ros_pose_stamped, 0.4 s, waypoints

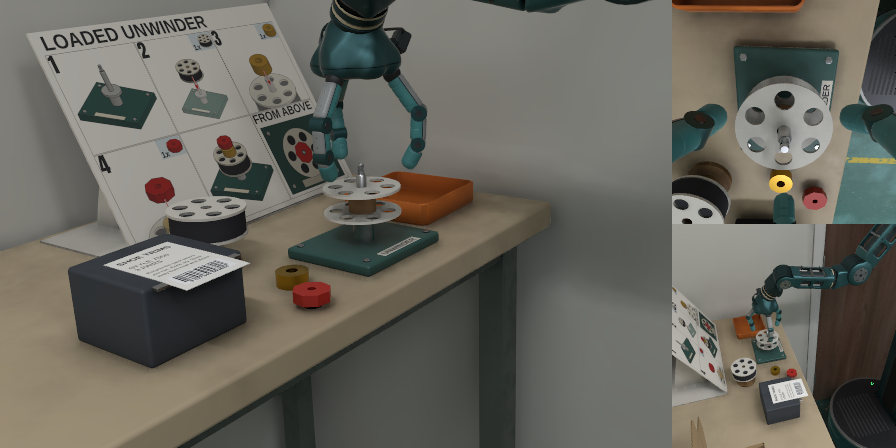R 608 -24 113, 0 1 -100, -88 47 0, 95, tips 0 -56 152, 48 28 153, -48 28 153. Base. Camera -1 746 346, 62 -73 -30, -77 -63 -5
pose: {position: {x: 0.6078, y: -0.0236, z: 0.1130}, orientation: {x: -0.517, y: 0.856, z: 0.003, w: 0.001}}
gripper: {position: 0.0951}
thumb: {thumb_x: 0.0000, thumb_y: -0.0563, thumb_z: 0.1524}
index: {index_x: 0.0480, index_y: 0.0277, index_z: 0.1526}
middle: {middle_x: -0.0483, middle_y: 0.0279, middle_z: 0.1530}
base: {forward: 0.0000, left: 0.0000, turn_left: 0.000}

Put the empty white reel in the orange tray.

pose: {position: {x: 0.6077, y: -0.0236, z: 0.0822}, orientation: {x: -0.517, y: 0.856, z: 0.002, w: 0.002}}
gripper: {position: 0.1000}
thumb: {thumb_x: 0.0000, thumb_y: -0.0586, thumb_z: 0.1523}
index: {index_x: 0.0498, index_y: 0.0289, index_z: 0.1524}
middle: {middle_x: -0.0503, middle_y: 0.0286, middle_z: 0.1528}
base: {forward: 0.0001, left: 0.0000, turn_left: 0.000}
